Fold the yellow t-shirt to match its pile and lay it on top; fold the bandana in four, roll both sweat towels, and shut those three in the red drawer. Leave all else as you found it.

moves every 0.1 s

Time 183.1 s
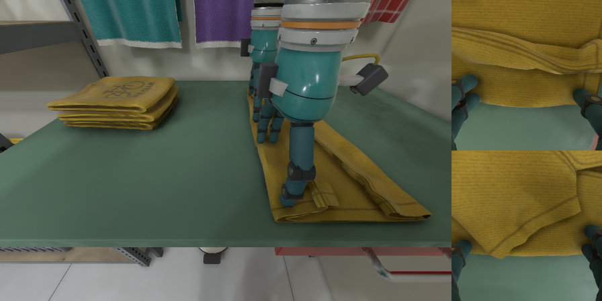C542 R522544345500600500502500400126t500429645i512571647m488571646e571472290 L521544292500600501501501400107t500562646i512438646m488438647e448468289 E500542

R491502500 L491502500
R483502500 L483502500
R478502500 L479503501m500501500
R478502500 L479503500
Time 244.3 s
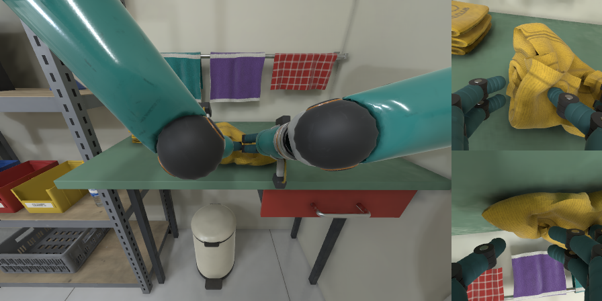C526 R526541343492544590400494494047t500468645i512532647m488531647e600490278 L494542344504541591600494498046t500532646i512469646m488469646e448459287 E500525

hold
hold
R500499492499500500500 L500500492
R501499484498500500500i500501499 L500499484499500500500t500501499
R502498480498501500500 L499498480498500500500
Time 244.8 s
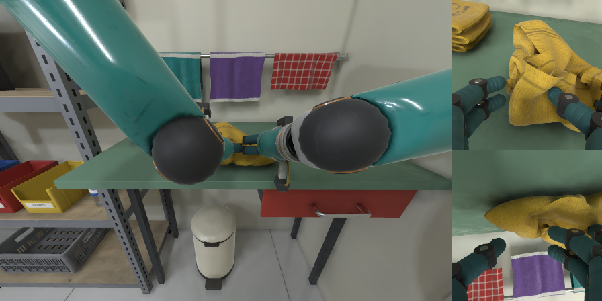C526 R527541340492545589400494494047t500468645i512532647m488531647e601490278 L494542340504541591600494498046t500532646i512469646m488469646e447459287 E500525

R503496481497501500500 L498496481497500501500e500490498
R503493484493500499500i500500499 L497493484493500501500e497482497
R504490486490500499500i500499500 L496489486490500500500e491475496
R504487487489500500500 L495487488489500500500t500499500
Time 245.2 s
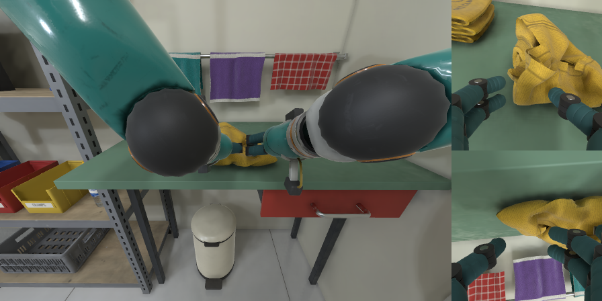C526 R528538332493553585400494495047t500468645i512532646m488531647e603486277 L493539332504550586600494498047t500533645i512469646m488469646e445451286 E500525

R503484490489500500500i500499501e506475500 L496484490489500501500
R504482493489500499500 L497481494489500501500
R505483496488500499500 L498482497488501500500
R505486499487499499500 L497485500486501500500
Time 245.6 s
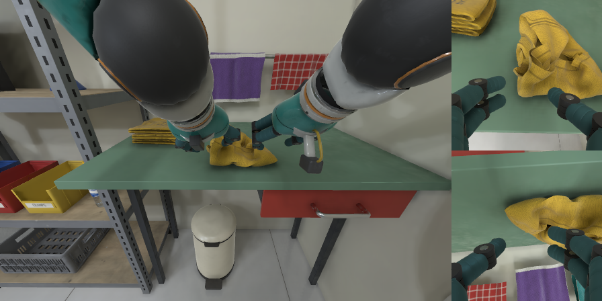C526 R530531329493566574400494496047t500468645i512531647m488531647e606476277 L492533329505564577600494499046t500532645i512469646m488469646e440440282 E500525

R505486501485499499500 L497485502485500501500
R505486503484500500500 L496485504484500501500
R505485504484500500500 L495484504483501500500e494475487
R506484505484499499500 L494483505483501500500
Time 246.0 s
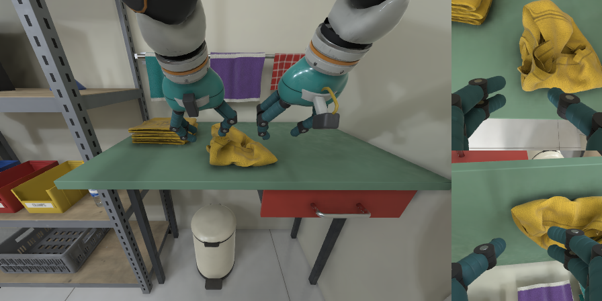C526 R532525329493582557400494497046t500468645i512531647m488531647e607466276 L490526329505580559600494500046t500532645i512469646m488469646e436429277 E500525

R506484506485499499500 L493482506483500500500
R506483507485500500500 L493482507484500500500
R506484508485500500500 L493483508484501500500
R506484509486500500500 L492484508484501501500
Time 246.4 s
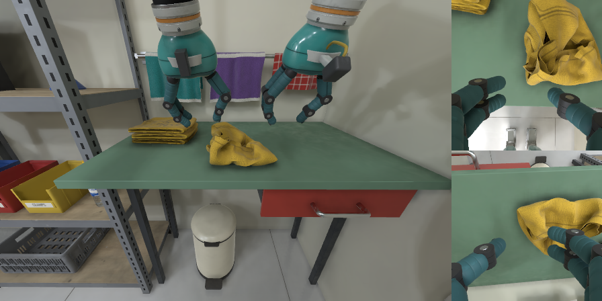C526 R534518332493592537400493497046t500468645i512531647m488531647e605460277 L487518332506592539600493501046t500532645i512469646m488469646e432426274 E500525

R505485508487499500500 L493484507486501500500
R503491504492499500500 L496491503491501500500
hold
hold
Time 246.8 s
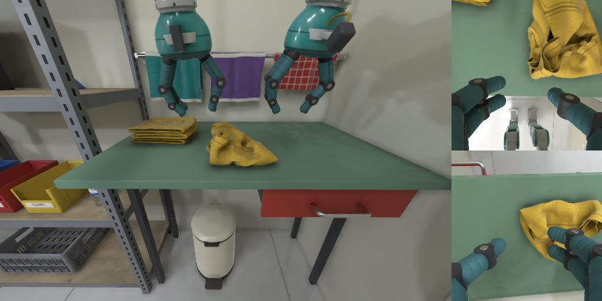C526 R536514334492596526400493497046t500468645i512531647m488531647e603458278 L486514334507596526600493501046t500532645i512469646m488469646e429429275 E500525

hold
B501500500
B508500500
B520500500
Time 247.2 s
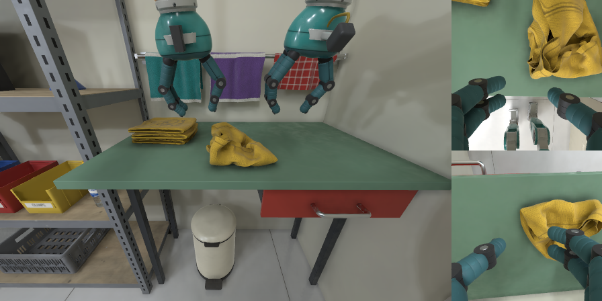C525 R536513334492596526400493497046t500468645i512531647m488531647e603459279 L486514334506596526600493501046t500532645i512469646m488469646e429429276 E500525

L500501503 B534500500
B547500500
B555499501
B559499501
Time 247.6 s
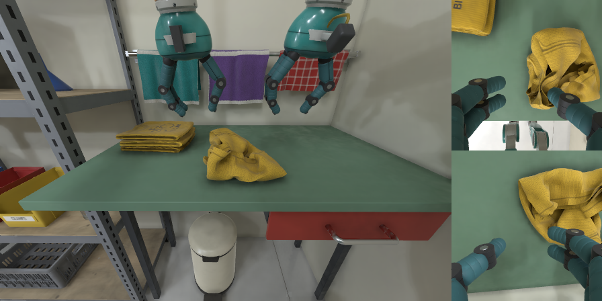C526 R536514334492596526400493497046t500468645i512531647m488531647e603458278 L486514334506596526600493501046t500532645i512469646m488469646e429429275 E500525

B559500500
B555500500
B547500500
B536499500
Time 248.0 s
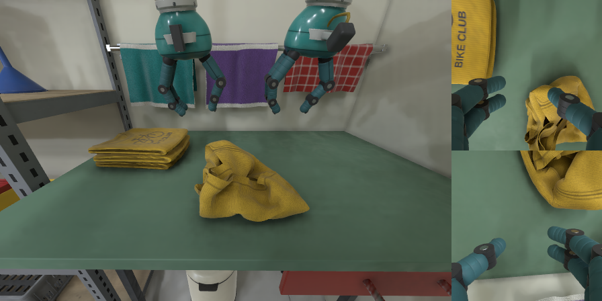C526 R536514334492596526400493497046t500468645i512531647m488531647e603458277 L486514334506596526600493501046t500532645i512469646m488469646e429429275 E500525

B523499500
hold
hold
hold
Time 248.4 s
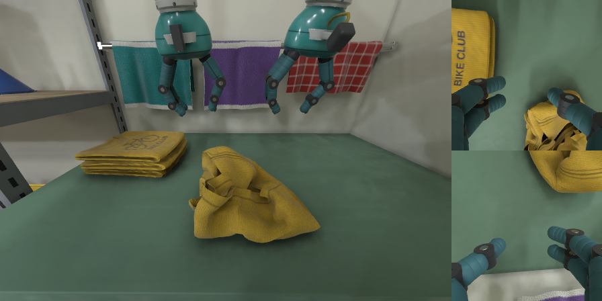C526 R536514334492596526400493497046t500468645i512531647m488531647e603458278 L486514334506596526600493501046t500532645i512469646m488469646e429429275 E500525

hold
hold
hold
hold
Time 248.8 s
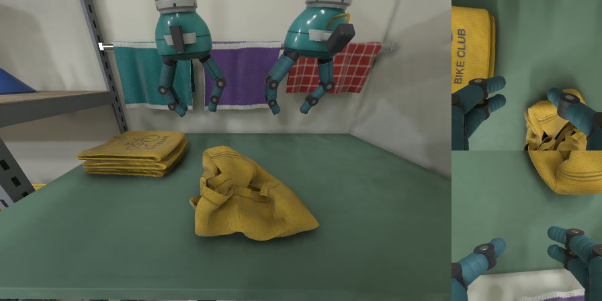C526 R536514334492596526400493497046t500468645i512531647m488531647e603458278 L486514334506596526600493501046t500532645i512469646m488469646e429429275 E500525

hold
hold
hold
R500501496499493499500 L503500499499500500500
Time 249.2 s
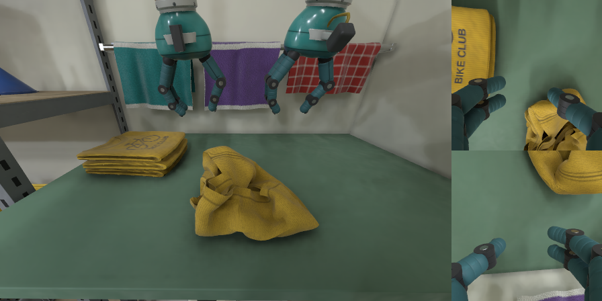C526 R536514334492596526400493497046t500468645i512531647m488531647e603458278 L486514334506596526600493501046t500532645i512469646m488469646e429429275 E500525

R500501492499486498500 L505499498498500501500
R501500490499484498500 L506498498498500501500
R501501490499483498500 L506499498498500501500
R500502491498483498500 L506499497498500501500
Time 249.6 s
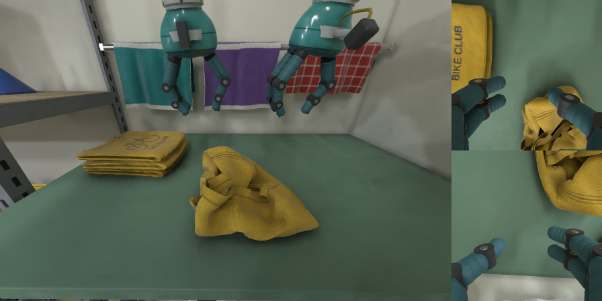C526 R536514330489597523403495474046t500468645i512531647m488531647e605459277 L488513333505597523600494501046t500532645i512469646m488469646e431429276 E500525

R500502491498484498500 L505499497498500501500
R500501491499484498500 L505499498498500501500
R500501490499484498500 L506499498498500501500
R500501490498483498500 L506499498498500500500
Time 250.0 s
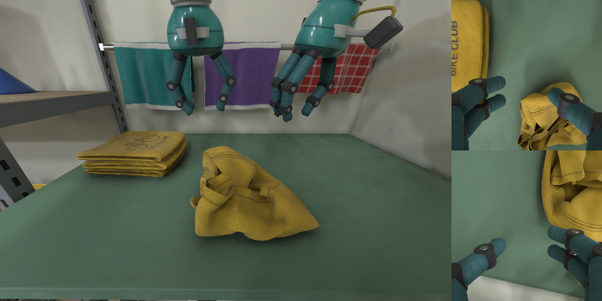C526 R536515325487598518413498451046t500468645i512531647m488531647e607460276 L490513332504598520600496501046t500532645i512469646m488469646e434430277 E500525

R500501491498483498500 L506499498498500500500
R500501491499484498500 L505499498498500501500
R500501491499484498500 L506499497498500501500
R500501490498484498500e500497499 L506499497498500501500
